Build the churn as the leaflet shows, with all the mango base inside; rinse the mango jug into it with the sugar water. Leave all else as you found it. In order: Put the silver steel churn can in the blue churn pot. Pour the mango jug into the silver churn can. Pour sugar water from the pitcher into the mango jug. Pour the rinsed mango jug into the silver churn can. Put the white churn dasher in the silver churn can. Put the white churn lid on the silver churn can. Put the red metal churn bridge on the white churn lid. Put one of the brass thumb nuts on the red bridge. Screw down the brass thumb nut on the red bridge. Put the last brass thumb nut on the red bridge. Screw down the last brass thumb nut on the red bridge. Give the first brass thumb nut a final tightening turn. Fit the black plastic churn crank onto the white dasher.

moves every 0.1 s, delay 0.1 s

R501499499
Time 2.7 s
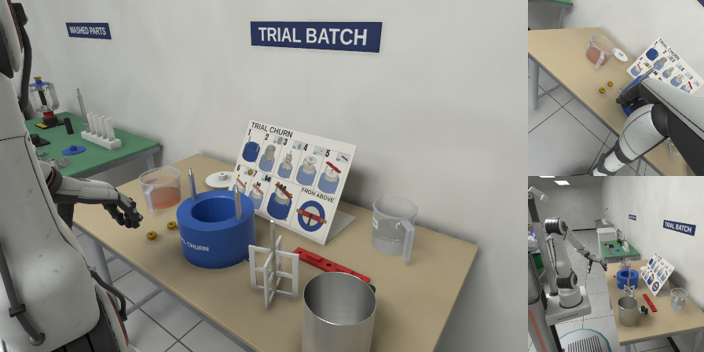C526 R397625421499600500547500588136t521485675i530648677m506649678r482650673l460647646e440504322

Rt500498500i500503499m500501500
Rt500488495i500512494m500508495r500504498l500501499
Rt499477488i500526483m500514490r500509494l499508495
Rt500470480i500530475m500527481r500526481l498519486
Rt501475481i500525477m500525480r500530477l496530474
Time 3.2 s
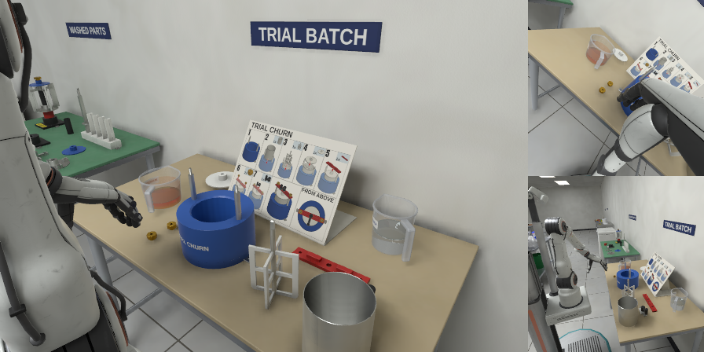C526 R397625420500600500547500588136t521468668i530665669m506659671r482656669l460650644e440504321

Rt501485485i500512487m500515485r500525478
Rt497494493i500506493m500508490
Rt499497496m500506493r500505494l499507491
Rt500500499i500499500m500503498r500499501l500501498
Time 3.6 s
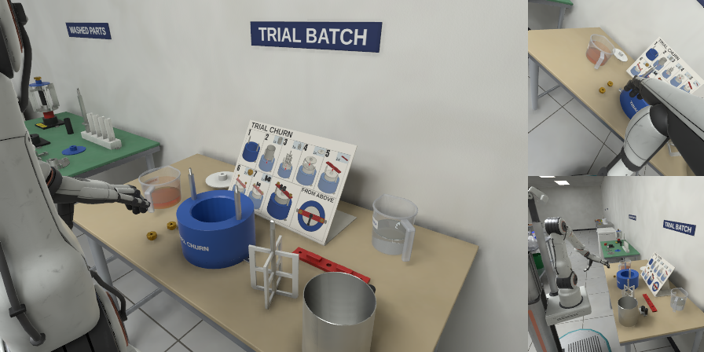C526 R397625420500600500547500588136t520448650i530684649m505681652r482685644l456676620e440504321

R501487500500499500500t502507504i500491509m500494508r500492508l502494507
R501468500500498500500t501510510i500487513m500489512r500488512l503490512
R503454500500497500500t500512512i500488512m500488512r500488512
R508451501500497500500t500512510i500487511m500487511r500488511l502491509
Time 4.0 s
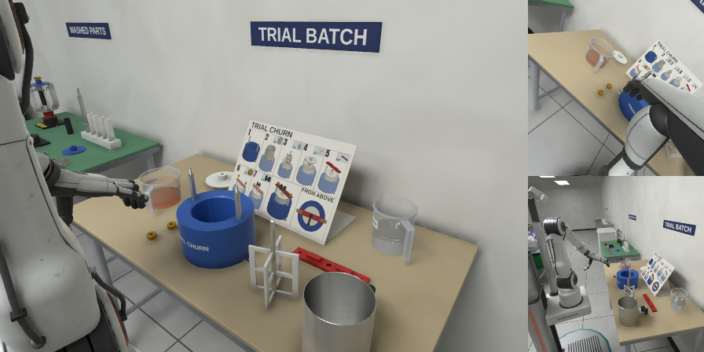C526 R397616421499600500545500589136t521455656i530675658m505675659r482676653l458671626e445504315

R519458503500497500500t500512507i500487510m500488510r500488510l501489510
R534469506499497500500t500509505i500488509m500488509r500488509l501488510
R546482508499497500500i500495504m500494504r500494504l500496503
R551493509500498500500t500503502i500496502m500496502r500496503l500496503
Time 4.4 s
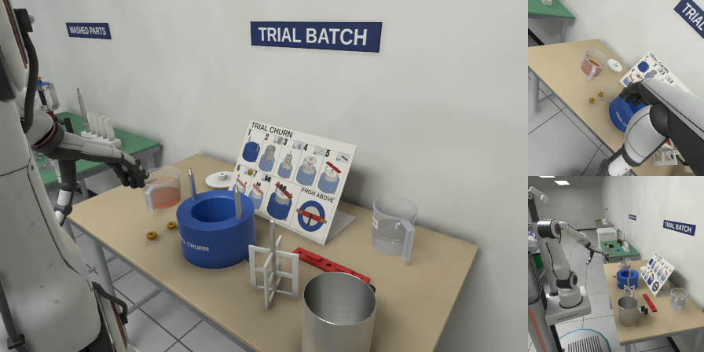C526 R408600423499600500540501591136t521469666i530660670m506661671r482662666l460658638e450506304

R552499509501499499500t500502501r500498501
R552500509501498499500t500503502m500499501
R552500508t500503502i500498501m500498501
R553500508501499499500t500506501i500494503m500496501
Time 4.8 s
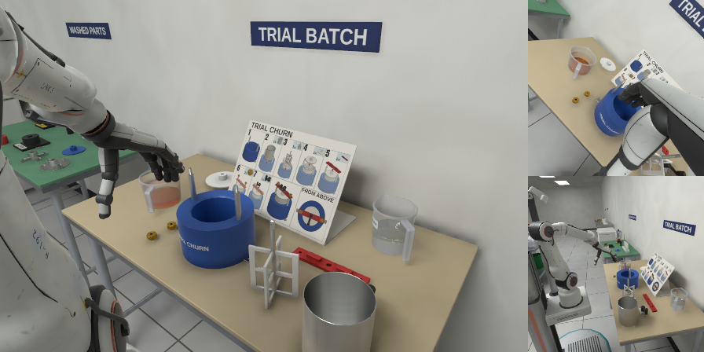C526 R430599427498600499537501593136t521473669i530657671m506658673r482659667l460656640e445507297

R553500506501498499500t500501500i500501500m501500500
R553500504501498499500t500500501m500501500
R553500500500499498500
R553501496500498498500
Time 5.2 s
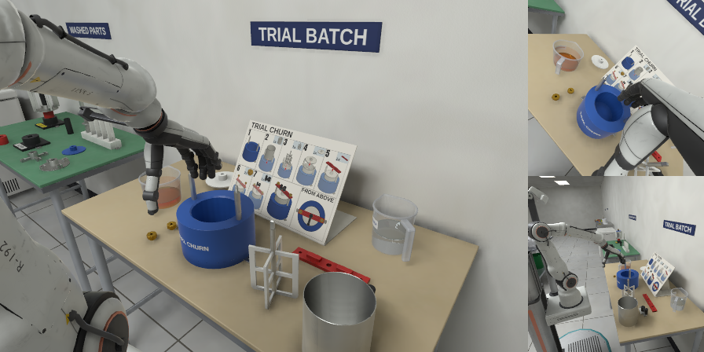C526 R453599429498600500534501594136t521475670i530657672m506658673r482659667l460656640e438507298

R551501491501498499500t500501500
R551501486501498499500
R549501481500498499500
R548500477500498499500
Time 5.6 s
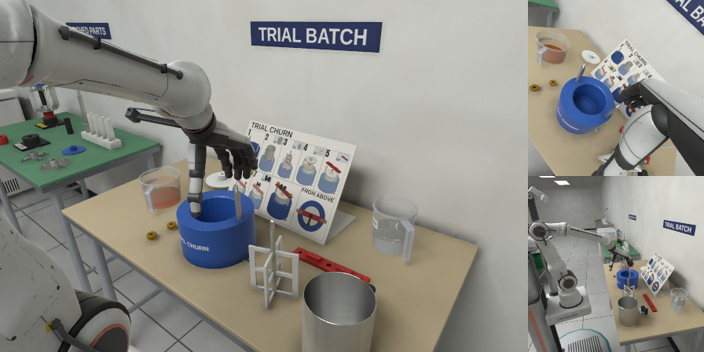C526 R476599425499600500530500595136t521476670i530658671m506658673r482659667l460656640e432506301

R545500473500497499500
R543500468499497499500
R539501465499498499500
R537501463499498499500
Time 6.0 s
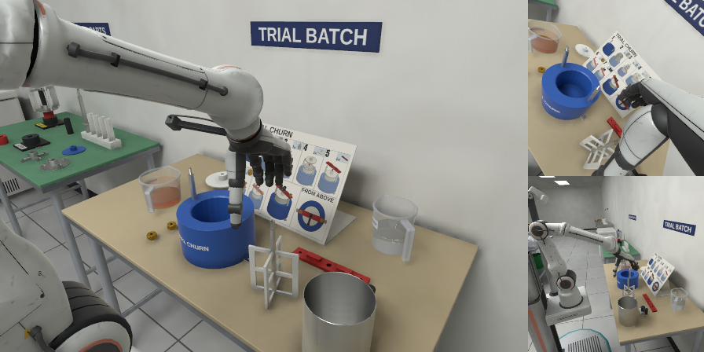C526 R495599413499600501526499597136t521476670i530658671m506658673r482659667l460656640e426506305

R535501461498497499500
R533500460498497499500
R532500459498497499500
R532501458498497500500
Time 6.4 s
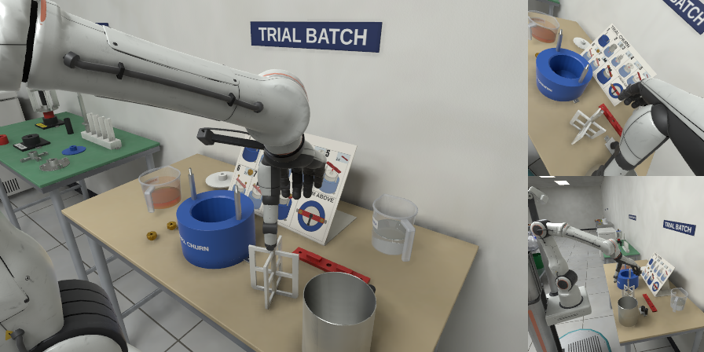C526 R511598396500600502522498598136t521476670i530658671m506658673r482659667l460656640e424506311

R532502459498497500500
R533502459498498500500
R529510464498498500500
R522523471498497500500
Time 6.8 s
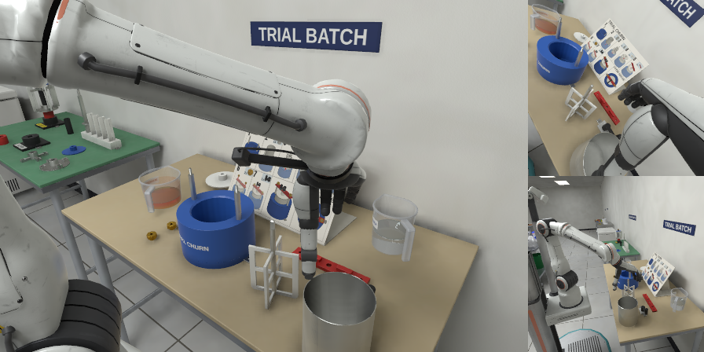C526 R525599378500600502519498598136t521476670i530658671m506658673r482659667l460656640e431504318

R513533482498497500500
R505538493498498500500
R500530499498498500500
R498514500
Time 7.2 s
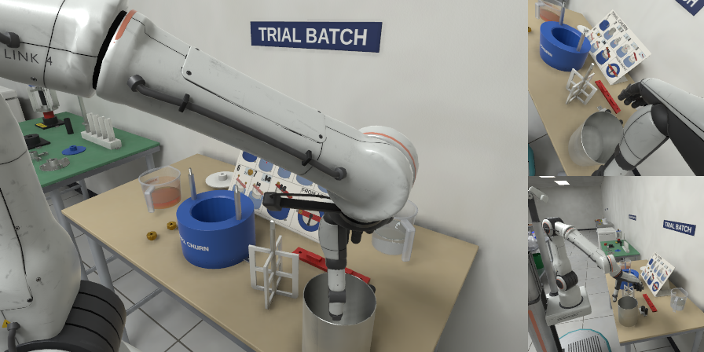C526 R530613371499600501515499599136t521476670i530658671m506658673r482659667l460656640e441504320

hold
hold
R499502501
R500514505
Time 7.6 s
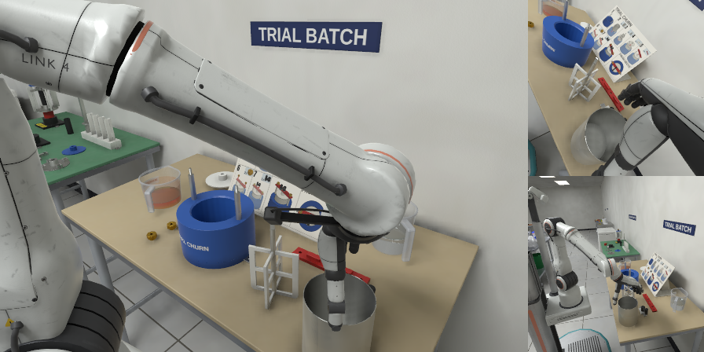C526 R530615371500600500514500599136t521476670i530658671m506658673r482659667l460656640e441504320

R501526508
R500528506
R499522502500501499500
R500512500
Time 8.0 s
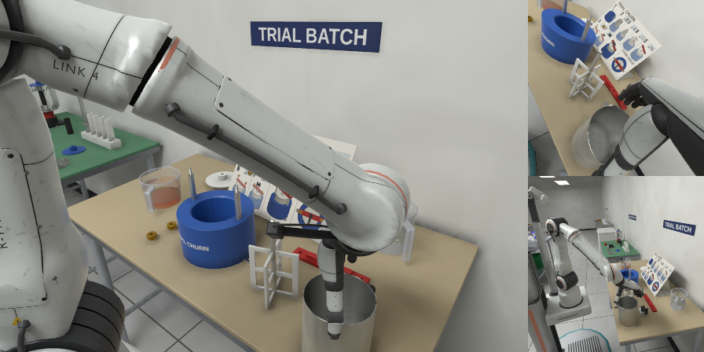C526 R530625374499600500514500599136t521476670i530658671m506658673r482659667l460656640e448504322

hold
hold
hold
hold
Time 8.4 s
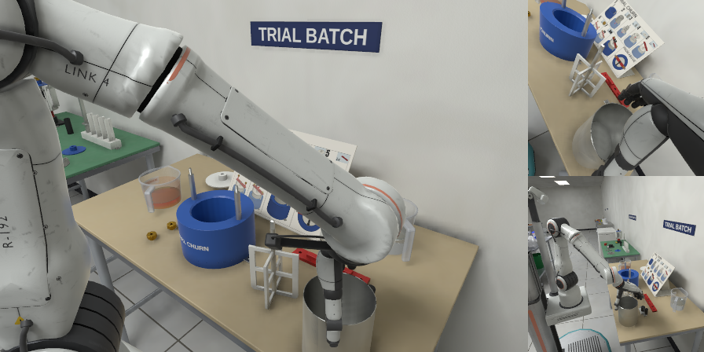C526 R530627374500600500515500599136t521476670i530658671m506658673r482659667l460656640e448504322

hold
Rt500505503i500495503m500495503r500496503l500495504
hold
Ri500494503m500495503r500495503l500495503
Rt500504502i500495503m500495503r500494503l500494504
Ri500495503m500495502r500494503l500493504
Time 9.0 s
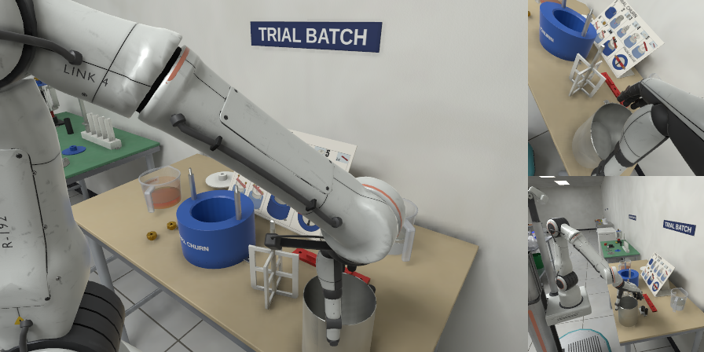C526 R530627374500600500515500599136t521480673i530652675m506653676r482654670l460649645e448504322

Rt500503502i500495502m500495501r500495502l500495503
Rt500503502i500494502m500495500r500495501l500497502
Rt500504502m500495500r500495500l500501500
Rt500501500i500496500m500494500r500496500l500499501
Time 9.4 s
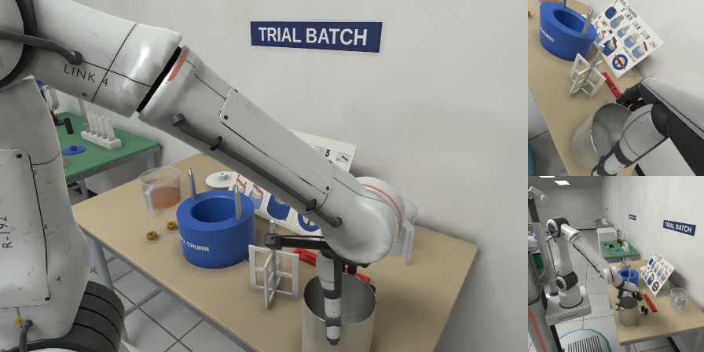C526 R530627373500600500515500599136t521483675i530646678m506646678r482647673l460642648e448504322

Ri500494500m500495500r500496500l500496502
Ri500495500m500495500r500496500l500498501
Ri500494500m500495500r500496500l500496502
Ri500494500m500495500r500496500l500495502
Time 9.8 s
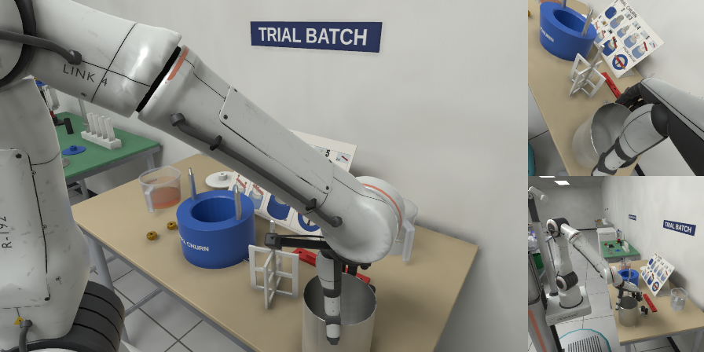C526 R530627373500600500515500599136t521482674i530640678m506640678r483642673l460639650e448504322

Rt500502501m500495500r500496500
Ri500495500m500499500r500496500
Rt500511503i500497500m500498500r500493500l500498501
Rt500524505i500491501m500495500r500493500
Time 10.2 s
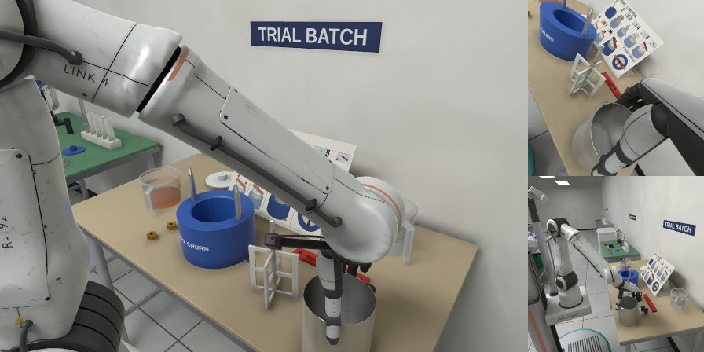C526 R530627374500600500515500599131t521483675i530634678m506636678r483637673l460634652e448504322

Rt501536506i500485501m500491500
Rt500537506i500481502m500489501
Rt500536504i499479501m500486500r500496500l500499500
Rr500495500
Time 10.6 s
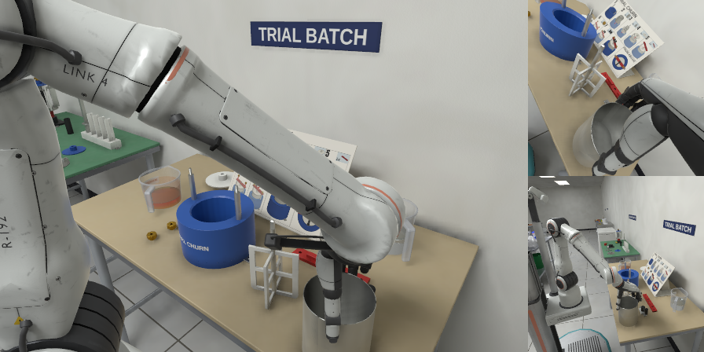C526 R530627373500600500515500599126t522490677i530635678m506638678r483633673l460632653e448504322

Rt500534504i499477502
Rt499533504
R499494500
R499483500
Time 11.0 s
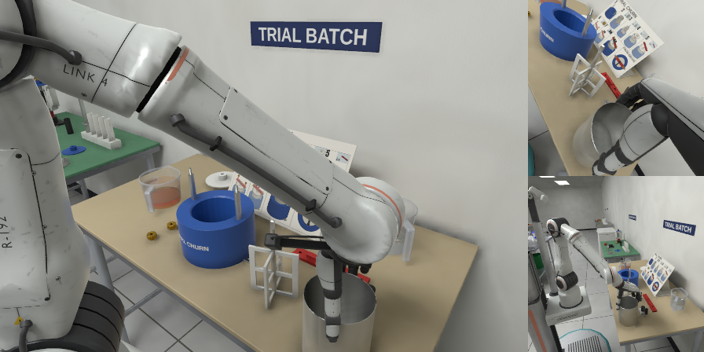C526 R530627373500600500515500599125t522490677i530635678m506637678r482632673l460632653e447504322

R500471500
R500462500500501500500
R500456500500503500500
R501452500499503500500
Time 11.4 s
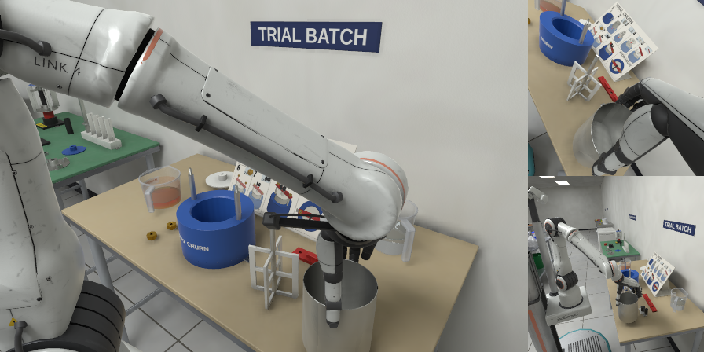C526 R530614373501600500516500599125t522490677i530635678m506637678r482632673l460632653e438504320

R500448500499503500500
R500446501500503500500
R499447502500504501500t498533504i499478501r501495500
R497449505500504501500
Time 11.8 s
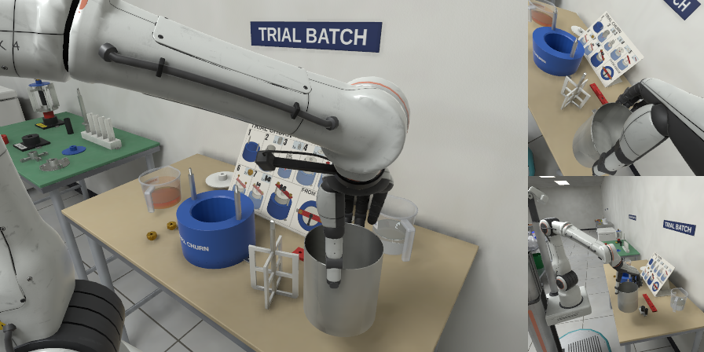C526 R530592374501600500521500598125t522490677i530635678m506637678r482632673l460632653e429505317

R492450510500504500500
R487452517500505500500
R482459524500505500500
R477468530500505500500
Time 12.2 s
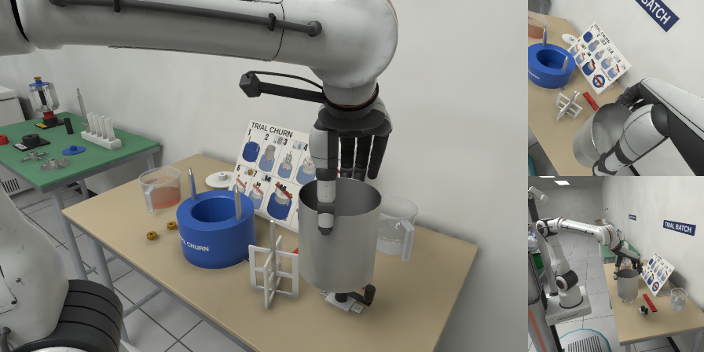C526 R526571379501600500528500596125t521490677i530635678m506637678r482632672l460632653e422506314

R473477535500505500500
R471486538500505500500
R469492540501505500500
R468496540502505499500
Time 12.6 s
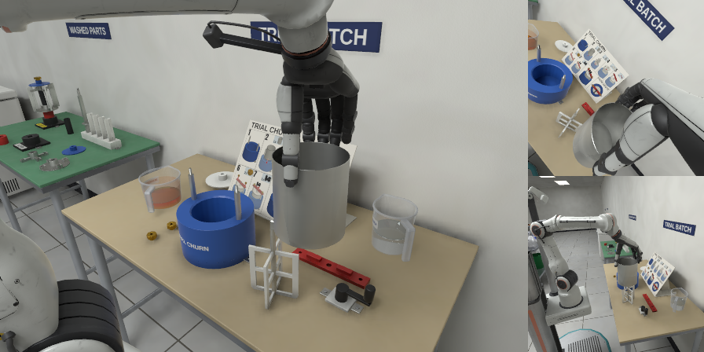C526 R513563395500600498536502593125t521490677i530634678m506637678r482632672l460632653e421507306

R468498540502505499500
R469499540501505500500
R469499540501504500500
R469500540501504500500
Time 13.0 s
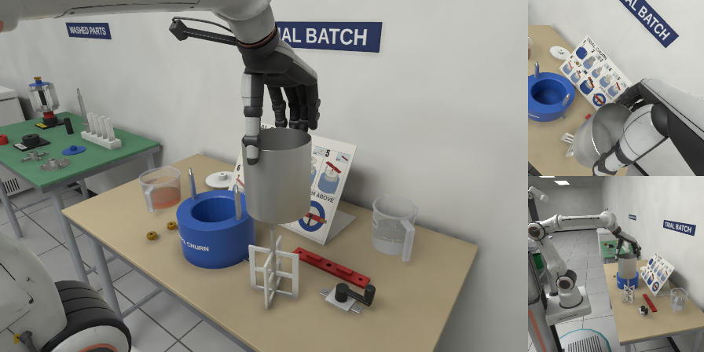C526 R499562413501600498543501590125t521490677i530634678m506637678r482632672l460632653e427507301

R468499540502505500500t498532504r501494501
R468499540502505500500
R469499540501504500500
R469500541501504500500m501486500r501496500
